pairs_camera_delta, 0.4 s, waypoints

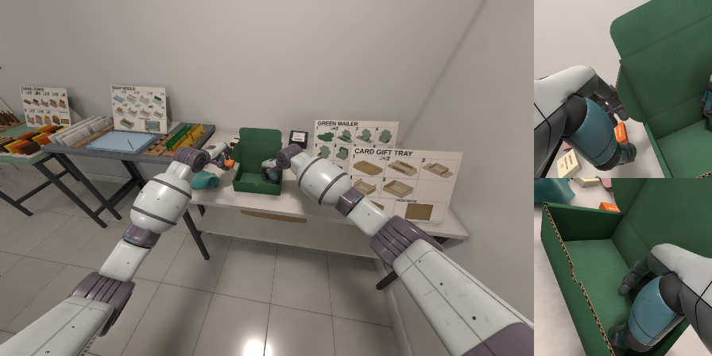R 12 20 922, -1 75 66, -51 -57 64, 53, tips 22 22 153, 30 97 155, 6 95 155. L -189 -76 869, 22 42 88, -12 91 -41, 38, tips 21 -29 153, 31 -88 154, 5 -87 155. Base. Head 4 42. Camera 1432, 0 -75 -67

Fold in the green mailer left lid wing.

R: position x=+1 y=+13 z=+9 rotation rx=-1.3 ry=+0.1 rz=-0.6 grip=+2 thumb thumb_x=-2 thumb_y=-1 thumb_z=+0 index index_x=+0 index_y=-2 index_z=+0 middle middle_x=+1 middle_y=+4 middle_z=+1 | L: position x=+60 y=+12 z=+0 rotation rx=+12.4 ry=+0.5 rz=-2.8 grip=-1 thumb thumb_x=+0 thumb_y=+0 thumb_z=+0 index index_x=+0 index_y=+1 index_z=+0 middle middle_x=+0 middle_y=-1 middle_z=+0
